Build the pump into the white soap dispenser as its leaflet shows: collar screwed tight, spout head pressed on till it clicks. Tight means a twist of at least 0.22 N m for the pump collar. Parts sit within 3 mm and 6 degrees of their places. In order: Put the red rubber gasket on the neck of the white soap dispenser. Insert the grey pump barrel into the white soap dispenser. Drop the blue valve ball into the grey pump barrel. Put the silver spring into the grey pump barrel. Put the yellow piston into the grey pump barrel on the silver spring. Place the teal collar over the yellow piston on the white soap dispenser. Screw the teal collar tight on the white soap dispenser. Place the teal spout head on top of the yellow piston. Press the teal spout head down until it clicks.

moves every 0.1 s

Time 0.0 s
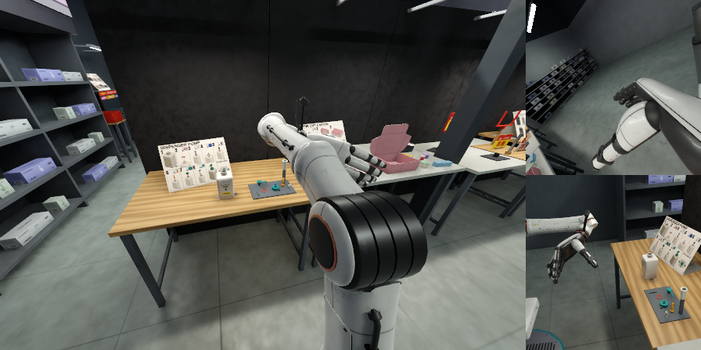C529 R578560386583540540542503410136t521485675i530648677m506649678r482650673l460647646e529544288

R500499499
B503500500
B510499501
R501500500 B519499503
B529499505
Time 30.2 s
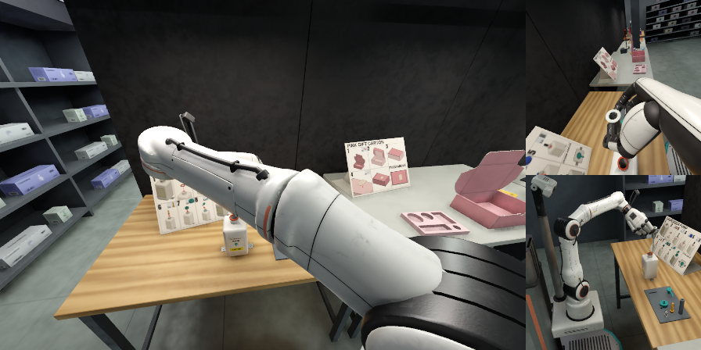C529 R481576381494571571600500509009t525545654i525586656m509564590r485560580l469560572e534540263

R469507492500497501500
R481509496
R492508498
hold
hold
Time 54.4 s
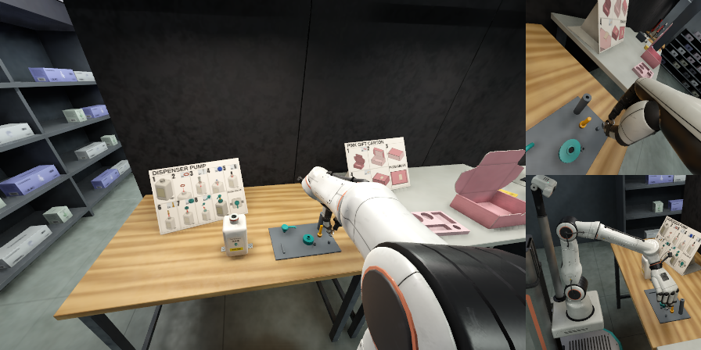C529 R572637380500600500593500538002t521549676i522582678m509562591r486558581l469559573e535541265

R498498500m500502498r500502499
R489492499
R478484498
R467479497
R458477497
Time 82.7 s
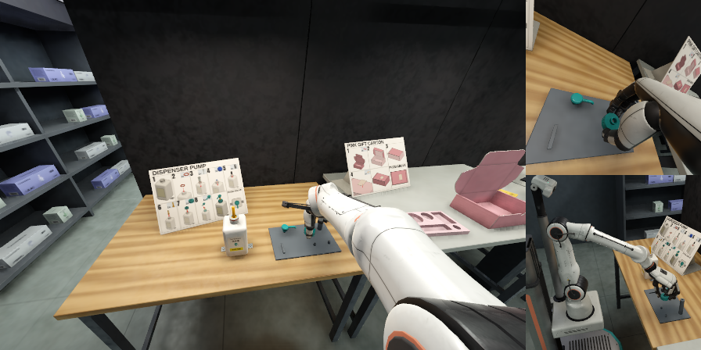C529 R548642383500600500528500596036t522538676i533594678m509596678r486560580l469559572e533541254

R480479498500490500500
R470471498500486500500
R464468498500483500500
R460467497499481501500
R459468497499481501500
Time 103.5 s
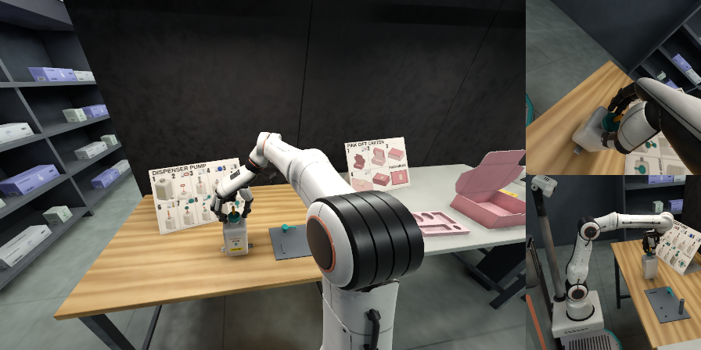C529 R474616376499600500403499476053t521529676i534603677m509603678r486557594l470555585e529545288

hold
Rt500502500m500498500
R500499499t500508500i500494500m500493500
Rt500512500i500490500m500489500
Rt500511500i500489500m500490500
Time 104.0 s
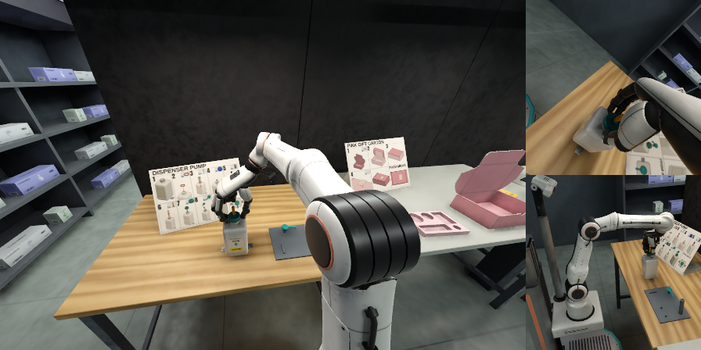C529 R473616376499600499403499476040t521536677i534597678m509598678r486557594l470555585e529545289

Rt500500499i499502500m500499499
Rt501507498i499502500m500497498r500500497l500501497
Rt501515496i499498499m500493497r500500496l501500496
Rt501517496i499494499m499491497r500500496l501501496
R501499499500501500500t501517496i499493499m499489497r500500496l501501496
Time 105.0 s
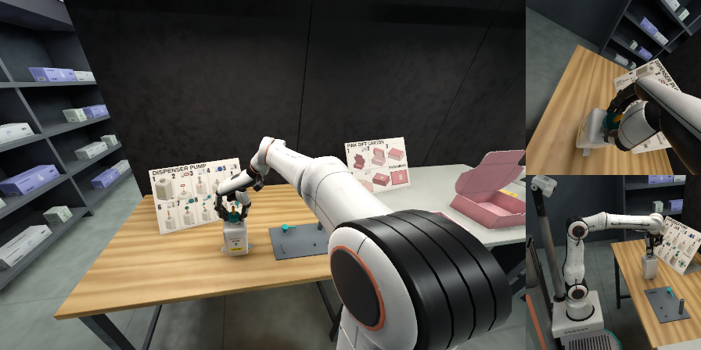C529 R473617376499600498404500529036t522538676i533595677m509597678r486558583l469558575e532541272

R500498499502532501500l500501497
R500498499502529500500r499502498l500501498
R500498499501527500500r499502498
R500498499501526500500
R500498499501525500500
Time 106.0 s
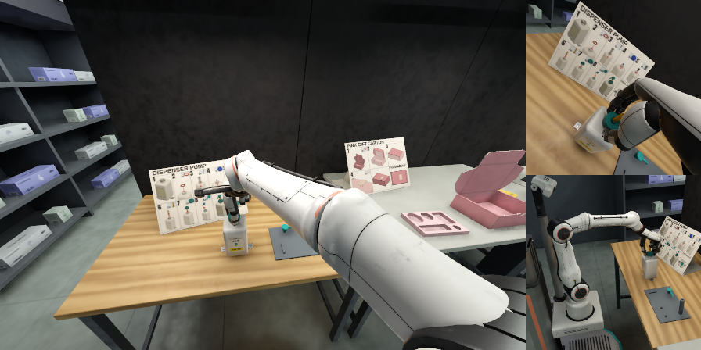C529 R472617376498600500475499597036t522539676i533595678m509597678r485561580l469559572e538541256

R500498500500526499500
R500498500500530499500
R500498501500535499500
R500498501500539499500
R501499501500544500500
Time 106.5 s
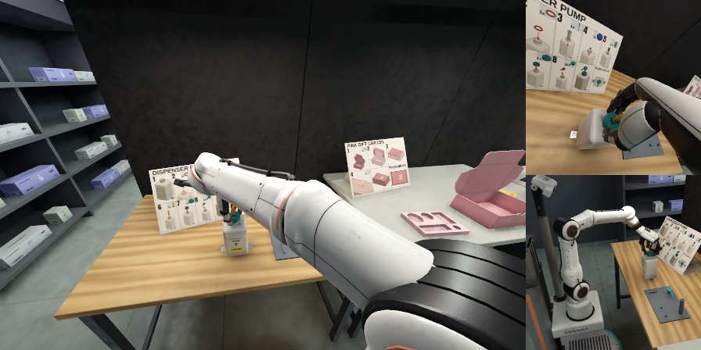C529 R472617376499600501535499594036t522539676i533595678m509597678r485561580l469559572e533541264

R501499501499547500500
R501499501499548499500
R501499501498548499500
R502499501498546499500
R502499501498544500500
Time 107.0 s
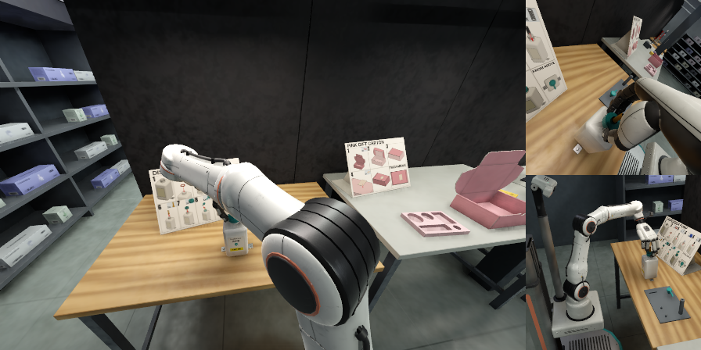C529 R473617377500600502594499533036t522538676i533594678m509596678r485561580l469559572e514546284

R502499500499541500500
R502499500499537500500
R502499500499528500500
R502499500499514500500
R501499499
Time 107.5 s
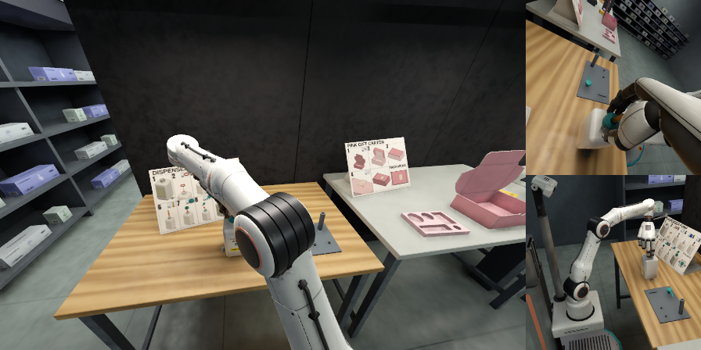C529 R473617377501600501597499477036t522538676i533594678m509596678r485561580l469559572e505554299

Rt499514497i499496499m500491497
Rt499511497i500498499m500492497r500501499
Rt499506499i500499500m500496499
Rt500501500i500499500m500499500r500499500
Rt500499500i500501500m500501500r500499500
Rt500499500i500502500m500502500
Rt500498500i500502500m500502500
Rt500498500i500503500m500503500
Rt500494500i500506500m500505500r500499505l501498504
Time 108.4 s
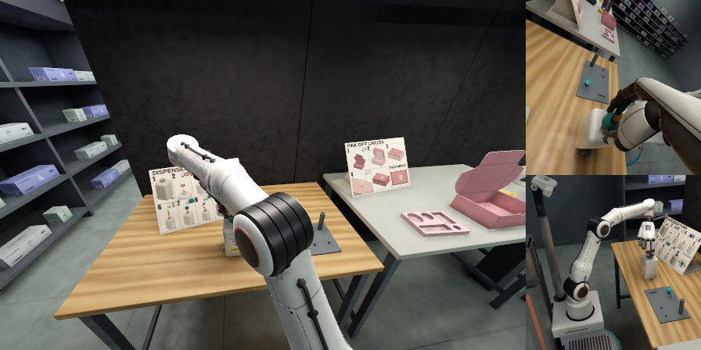C529 R473617377502600500597499477043t522535677i534598678m509600679r486560580l469559572e504555299

Rm500504499r500498505
Rr500496506l501498508
Rr500499508
R502499499500492500500r500500506l500500504
R501499499500478500500r500501505l500500502
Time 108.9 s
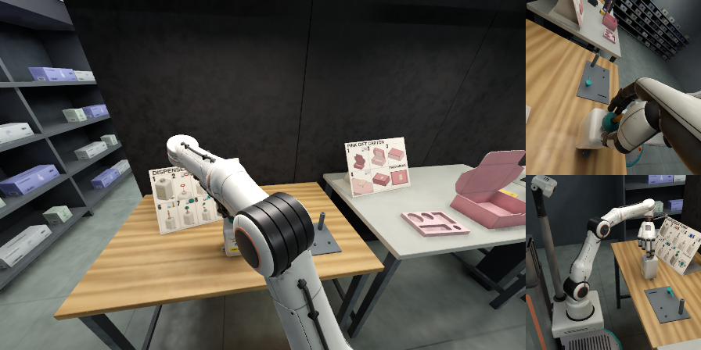C529 R473617377502600500598499478052t522530677i534603678m509604678r486557590l470556581e505554298

R500498498500468500500r500500503l500500502
R499498498500462500500
R500498498501457500500r500500501l501499502
R500497498501454501500t499500500m500499500
R500497497501453501500
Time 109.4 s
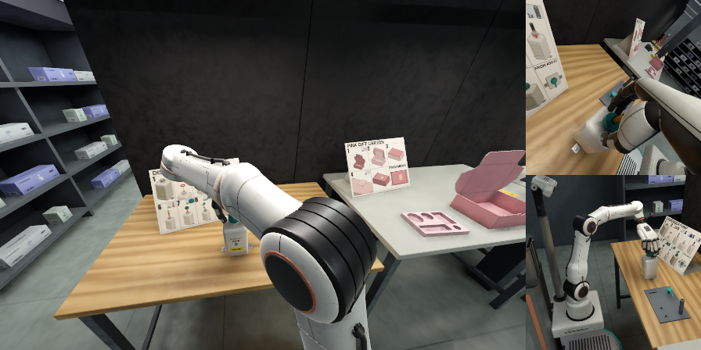C529 R473617377501600500586499551052t522530677i534603678m509604678r486557594l470555584e517544281

R500498497501452501500
R501498497502452501500
R502497497502455501500
R502497497502459501500
R502498498501463501500
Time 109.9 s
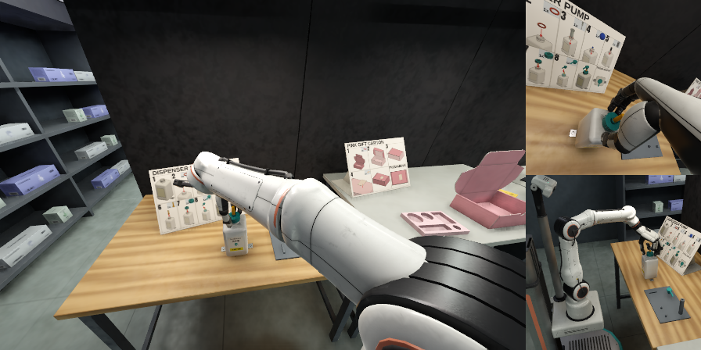C529 R472617376501600500525500597052t521530677i534603678m509603678r486557594l470555584e535540262

R502499499501467501500
R502499499501472502500
R502498499501475502500
R502499499501476501500
R502499499501477501500
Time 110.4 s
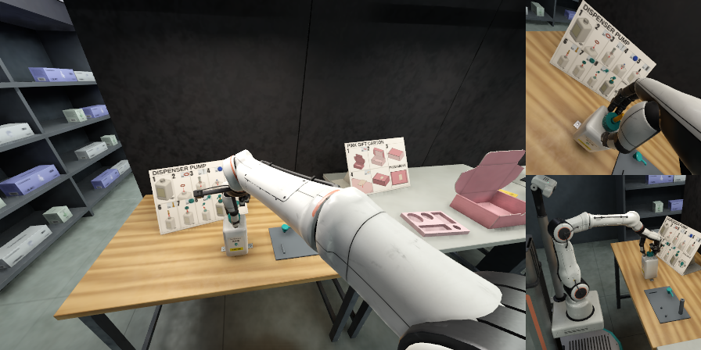C529 R472617376500600500464500593052t521530677i534603678m509603678r486557594l470555584e538541256

R502499499500477501500
R502499500500476501500
R502499500500476501500
R502499500500475501500
R501499500499473501500
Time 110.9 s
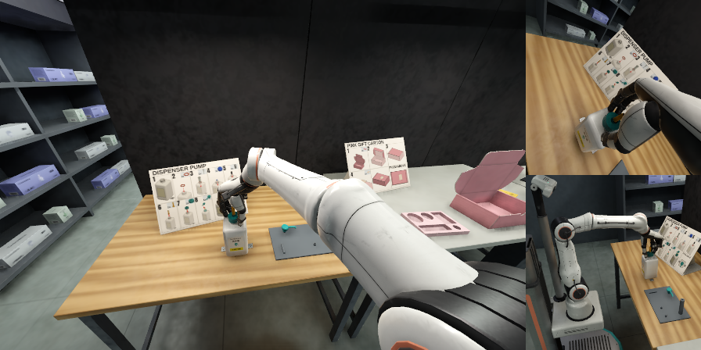C529 R473617376500600501427499568052t521530677i534603678m509603678r486557594l470555584e536541259

R501500500499471501500
R502500500499470500500
R502500500499468500500
R502500500499465500500
R502500501499461500500
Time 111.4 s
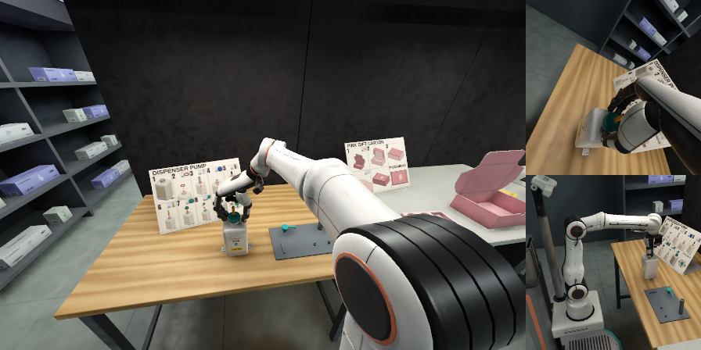C529 R473617376499600501401499516052t521530677i534603678m509603678r486557594l470555584e532541275

R501500501498458500500
R501500501498456499500
R501500501498456499500
R501500500497459499500
R500500500497469499500
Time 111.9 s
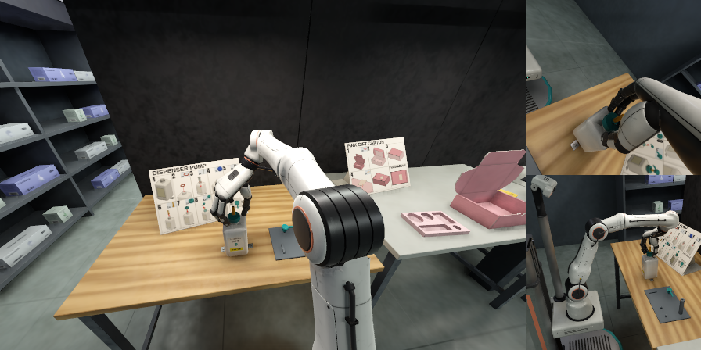C529 R474617376499600501420500440052t521530677i534603678m509603678r486557594l470555584e525549299

R499500500498486499500
hold
hold
hold
Rt500506500i500495500m500495500
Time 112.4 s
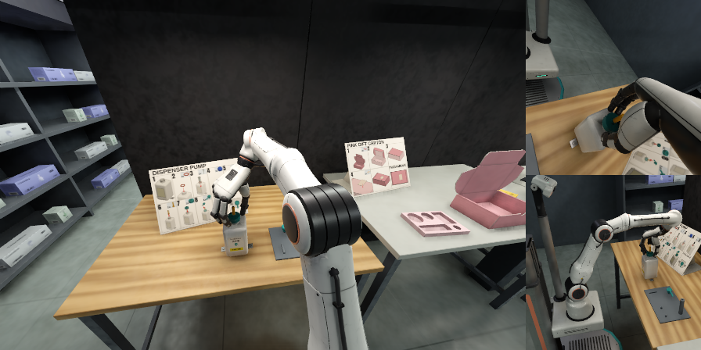C529 R474617376499600499428499431052t521530677i534603678m509603678r486557594l470555584e523552304

Rt500512500i500489500m500489500
Rt500512500i500489500m500488500
Rt501502499i500500499m500500499
Rt501511497i499500499m500497498r500500497l500501498
Rt502520494i499495498m499493496r500500496l501500496
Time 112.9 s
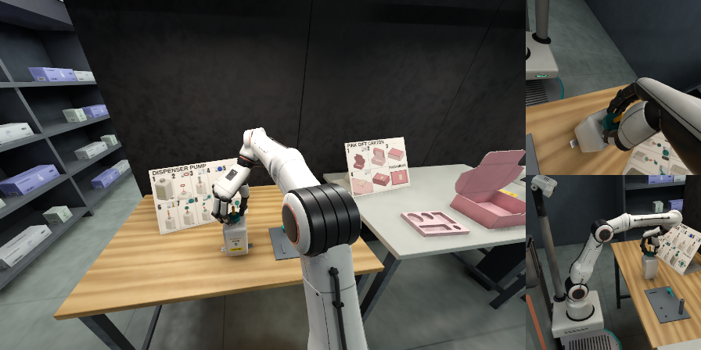C529 R474617376500600499428499431038t521537677i534595677m509597678r486557593l470556584e523552304

R501499499t502522494i499492498m499490496r500500496l501501496
Rt502522494i499490498m499488496r500500496l501501496
R501498498500509500500r500500496l501501497
R501498498500525500500t501515497i499494499m500491498r500501496l500501497
R501499498500537501500t501517496r500501496l500501497
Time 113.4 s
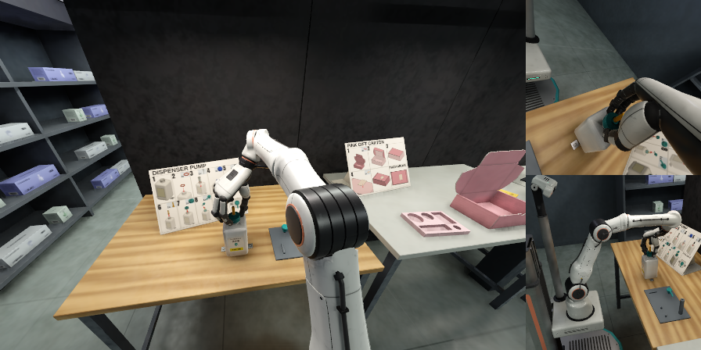C529 R474617376500600499421499438036t521538676i534594677m508597677r486557587l470557578e525550300

R500499498501544501500t502520495i499493498m500489497r500501496l500501497
R500498498502545501500t502522494i499491498m500488496r499501496l500501497
R500498498502543501500l500501497
R500498498502541501500r499502498
R500498498503538501500r500502498
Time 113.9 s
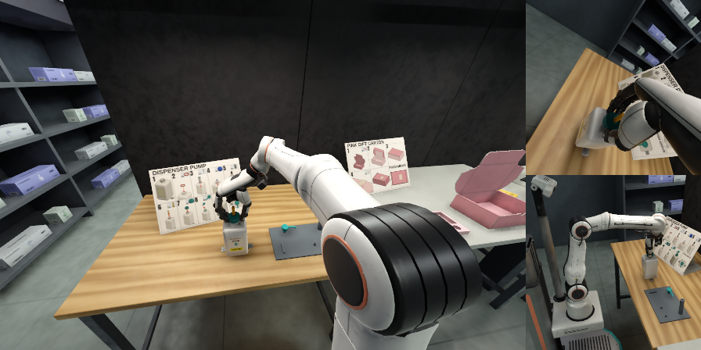C529 R473617376500600497402500520036t521538676i534594677m509597678r486559581l469559573e531542276

R500498498503535501500
R500498499502532501500
R500498499502529500500
R500498499502527500500
R500498499502525500500
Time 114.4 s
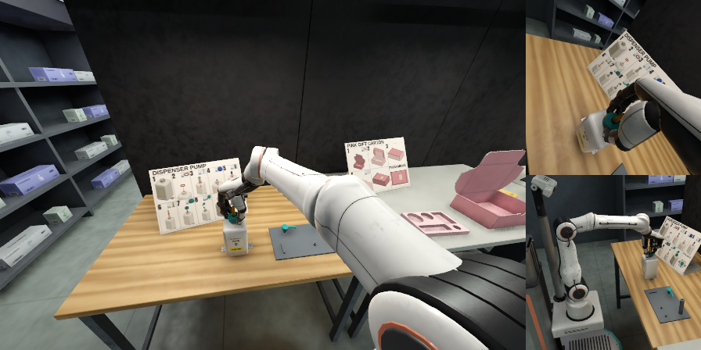C529 R473617376499600499427500568035t521539676i534594678m509597678r486560580l469559572e536541260

R500498499501524500500
R500498499501524500500
R500498499501524499500
R500498500501524499500
R500498500501524500500
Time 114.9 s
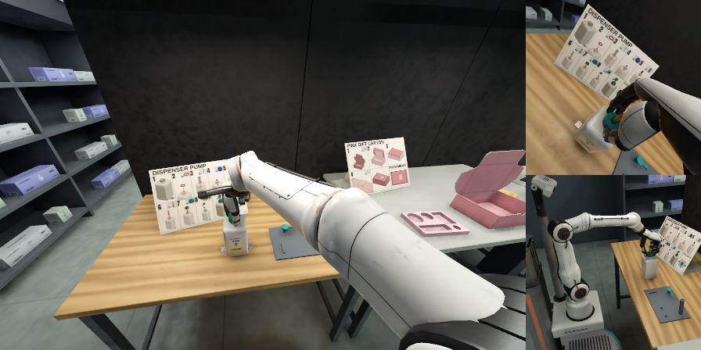C529 R472618376499600500468500595035t521539676i534594678m509597678r486560580l469559572e538541256

R500498500501525500500
R500498500500528499500
R500497501500532499500
R500498501500535500500
R500498501500541500500
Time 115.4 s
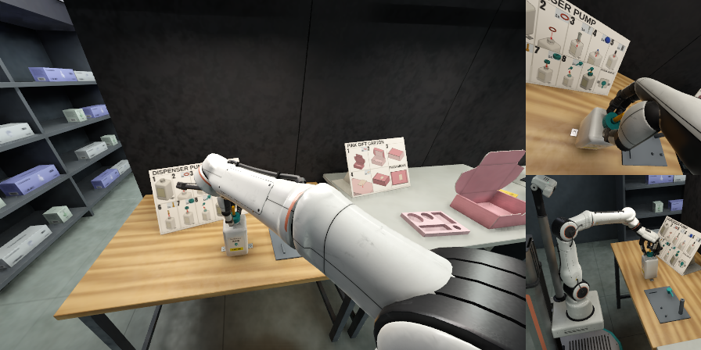C529 R472618376499600501523499597035t521539676i534594678m509597678r486560580l469559572e535540262

R500498501500545499500
R500498501499540499500
R501498501499532499500
R502498500499526499500t505521494r499501499
R502498499499522499500
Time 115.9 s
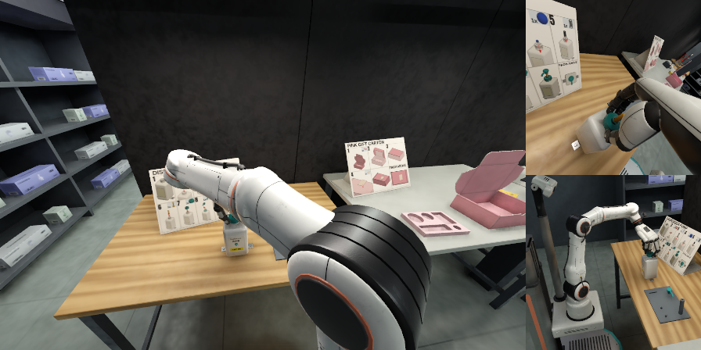C529 R472617377500600502578499562035t516539676i535593678m509598678r486560580l469559572e521543276

R503498499499520500500t509521495i497492497m499486495
R503498498499519500500
R503498497499516500500t510521495
R502499498499513500500
R502499498499511500500t511521495
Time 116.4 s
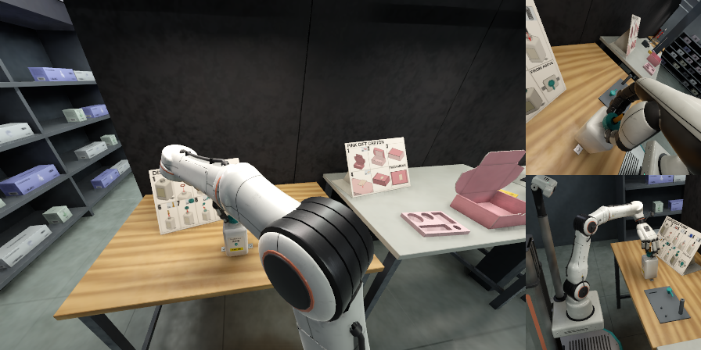C529 R472617377501600502593499537035t516539676i534593677m509597678r485561579l469559572e514546284

R502499499499509500500
R501499499499506500500t513521495
hold
hold
Rt511516497i498493499m499490497
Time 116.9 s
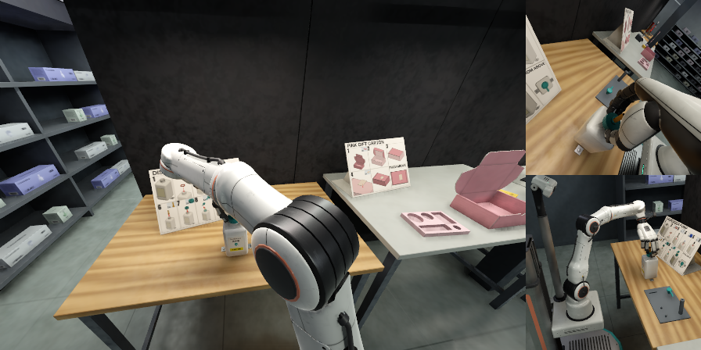C529 R472617377501600501595499530035t516539676i534593677m509597678r485561579l469559572e513547286

Rt504506499i499498499m500497499
Rt500499500i500501500m500501500
Rt500499500i500501500m500501500
Rt500498500i500501500m500501500
Rt500498500i500502500m500502500
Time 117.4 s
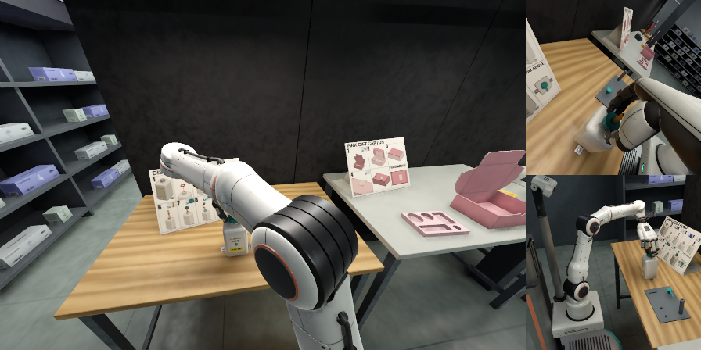C529 R472617377501600501596499529039t516537676i534595677m509599678r485561579l469559572e512547286

Rt501494500i500505500m500505500r500499502l500499502
Rt503495500i499507500m500504499r501496504
Rt504496501m500501500r500498508l501497507
Rt504499501i500502501m500499500r500499506l501498505
Rr500500504
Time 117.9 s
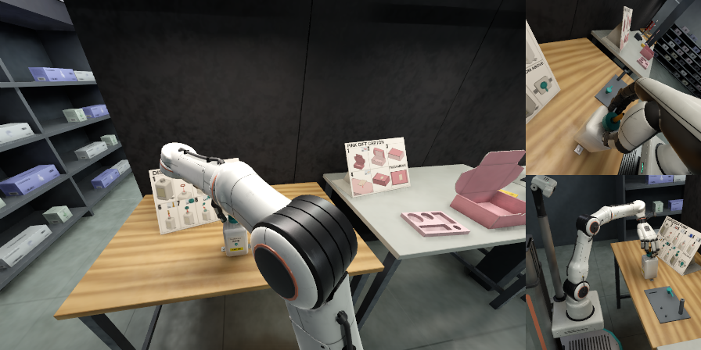C529 R472617377501600501596499529051t520531677i534603678m509603678r486558587l469556578e512547286

R502496500500498500500r500500503l501500502
R502492500499495501500r500500503l501500502
R502486499499489501500r500500503l500500502
R502480499500482500500r500500503l500500502
R501474499501476500500r500500503l500500502
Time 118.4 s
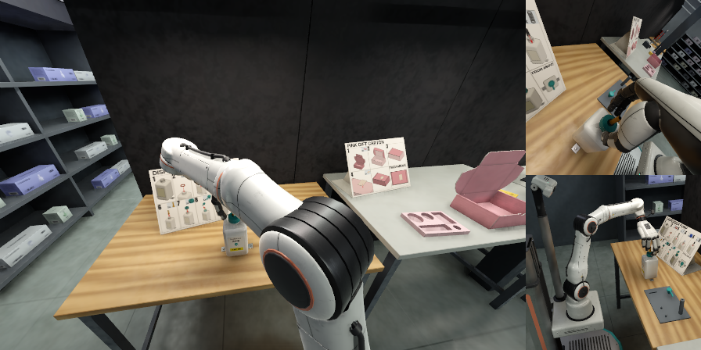C529 R473612377500600499590500544050t521531677i534602678m509602678r486557591l469556582e516545282

R502469499501473500500l501500503
R510466502501477501500
R519466505500482501500
R530477510500480500500
R536492512501475500500
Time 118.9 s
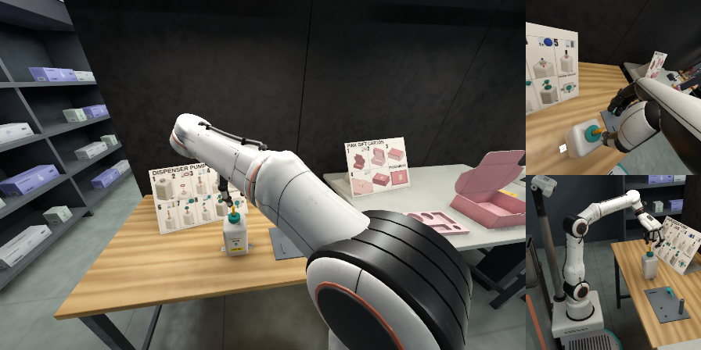C529 R479597380501600499563501578050t521531677i534602678m509602678r486557594l470556584e527541271

R541503513501473500500
R541510513502473501500
R541517514502473501500
R539520513501474500500
R536521512501476500500
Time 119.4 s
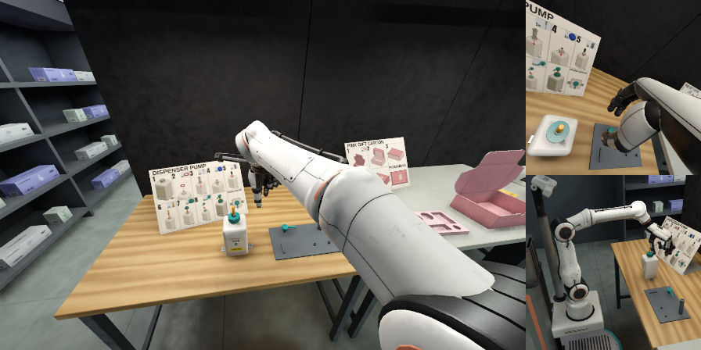C529 R500604387501600498516502599050t521531677i534602678m509602678r486557594l470556584e536541258

R534522512502477500500
R532524511502479501500
R531527510502480500500
R530528510501481500500
R529532510501482500500
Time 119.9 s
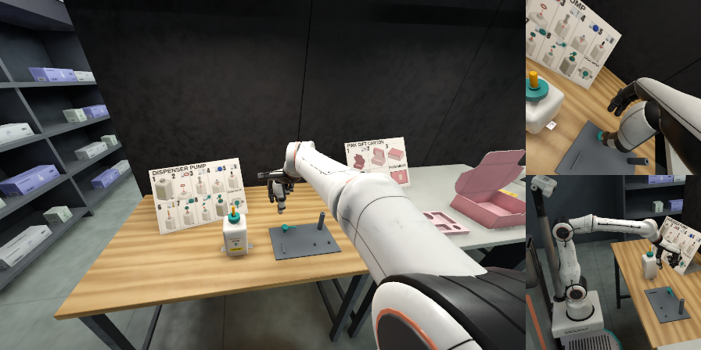C529 R515615393501600499479501598050t521531677i534602678m509602678r486557594l470556584e535541260

R530538511501481501500
R525539508500484501500
R519537506500488500500
R511530503500493500500
R505520501501497500500
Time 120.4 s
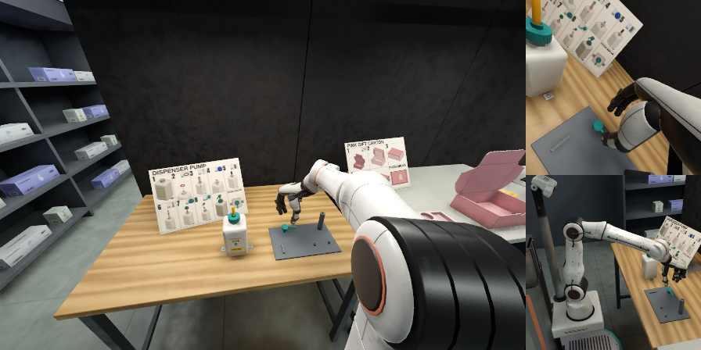C529 R528636397500600499450501587050t521531677i534602678m509602678r486557594l470556584e536541273

R502511500
R501506499500500500500
hold
hold
hold
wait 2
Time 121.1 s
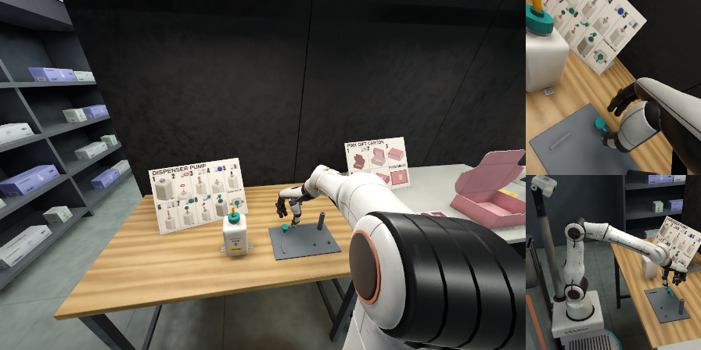C529 R528639398500600500450500586050t521531677i534602678m509602678r486557594l470556584e536541275

R499499499
hold
hold
hold
R496508498
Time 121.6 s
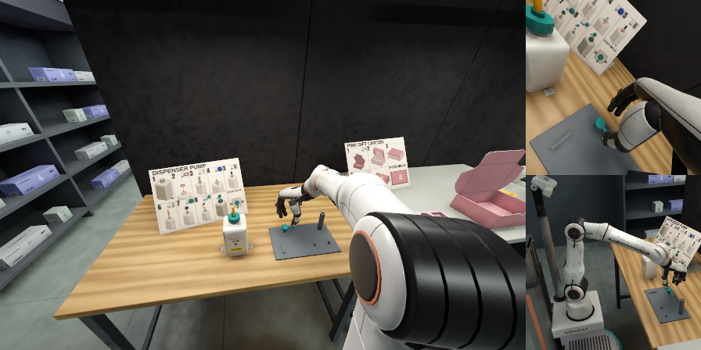C529 R528640398500600500450500586050t521531677i534602678m509602678r486557594l470556584e536541274

R491517497
R492522497
R496521498
R498517499
R500511499
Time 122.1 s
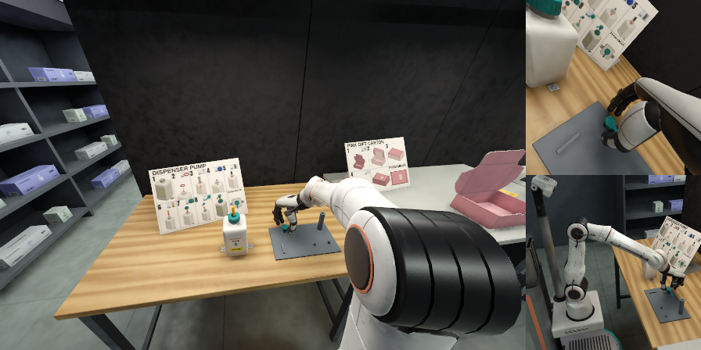C529 R525650397500600499450501586050t521531677i534602678m509602678r486557594l470556584e536542277

hold
hold
R500499500
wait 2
R500499499
Rt501507500i500493500m500494500
Rt501513500i500488500m500489500
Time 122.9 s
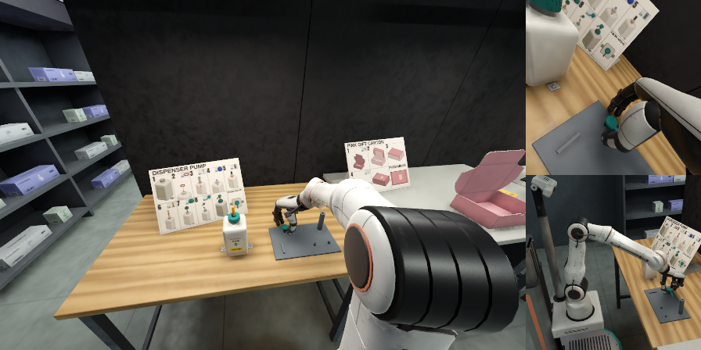C529 R525651397500600500450500586047t521533677i534600678m509601678r486557594l470556584e536542278

Rt500513500i499487500m500488500
Rt500507500i499496500m500492500
Rt500503498i499498499m500499499r500500499l500500499
Rt501510496i499496498m500498498r500500496l500500497
Rt501516495i499493498m500494497l501500496
